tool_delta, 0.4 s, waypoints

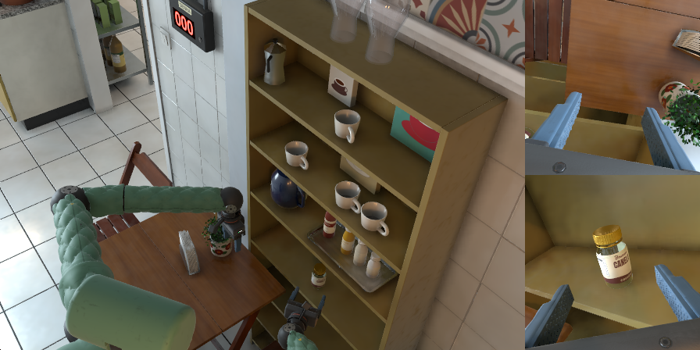R 180 1645 1160, 37 17 91, 93 0 -37, 88. L -99 1502 1285, 0 100 0, -56 0 83, 66. Camera 2543, 0 68 74, 100 -1 0

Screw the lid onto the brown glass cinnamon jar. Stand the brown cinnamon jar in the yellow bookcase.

done
